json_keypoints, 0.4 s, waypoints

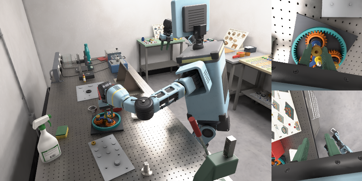R 367 -250 365, 19 -1 -98, -69 -72 -12, 41. L 489 456 95, 0 0 -100, 75 67 0, 26. Base. Camera -192 1319 833, 43 -78 -46, -89 -46 -5
{"right": {"points": [345.2, -248.3, 483.3, 388.5, -228.0, 369.0, 346.3, -271.9, 361.7]}, "left": {"points": [489.1, 456.4, 215.4, 505.9, 471.3, 95.3, 471.9, 441.0, 95.5]}, "base": [0.0, 0.0, 0.000]}

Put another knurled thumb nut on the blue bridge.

{"right": {"points": [344.9, -248.4, 483.3, 388.3, -228.1, 369.1, 346.1, -272.0, 361.7]}, "left": {"points": [489.8, 456.5, 206.3, 501.3, 467.8, 86.1, 474.6, 444.0, 86.6]}, "base": [0.0, -0.2, 0.000]}
